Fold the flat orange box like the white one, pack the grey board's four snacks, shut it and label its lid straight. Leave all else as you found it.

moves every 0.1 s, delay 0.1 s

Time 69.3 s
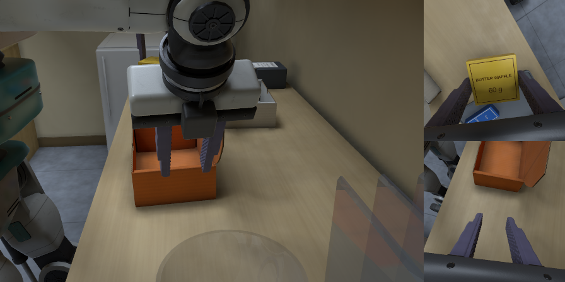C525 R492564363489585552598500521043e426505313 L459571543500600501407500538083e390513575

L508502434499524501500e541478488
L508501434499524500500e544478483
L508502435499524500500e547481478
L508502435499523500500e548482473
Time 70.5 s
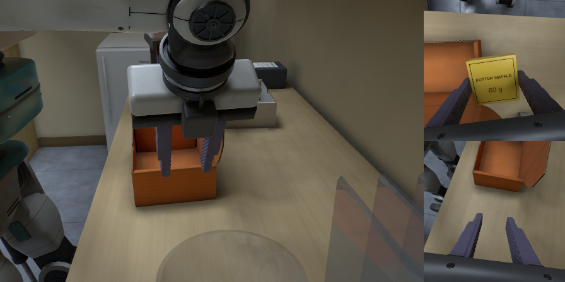C525 R492564363489585552598500521043e426505313 L472573463499600501472499596083e447495533

L519512441499507499500e519510445
L517517449499506499500e514514451
L511513470e507510471
L505505490499501499500e501501492
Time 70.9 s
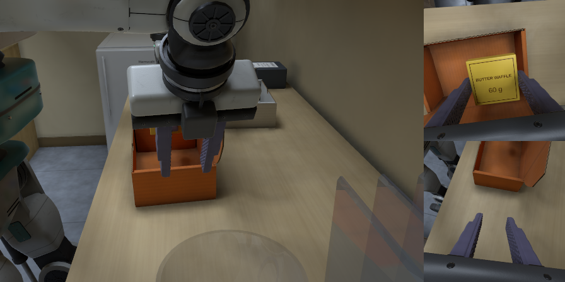C525 R492564363489585552598500521043e426505313 L480578437499600501483499599083e455499508

Le500500500
hold
L500500499
L500503499
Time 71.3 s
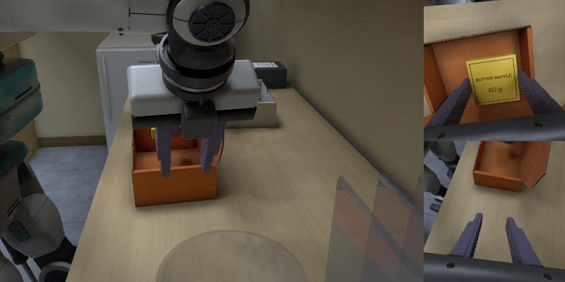C525 R492564363489585552598500521043e426505313 L480579436500600501483499599083e456499506

L501517500
L501533501
L500541501500499500500
L500540501
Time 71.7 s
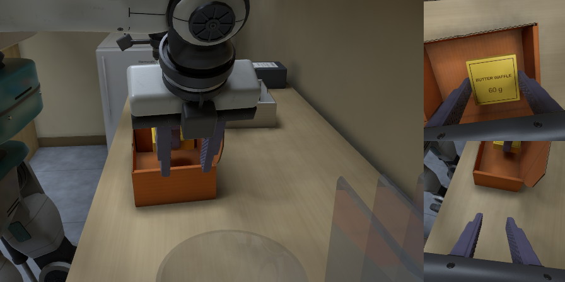C525 R492564363489585552598500521043e426505313 L480589436500600500483500599083e457503506

L500529500
L500516500
L500506500
hold
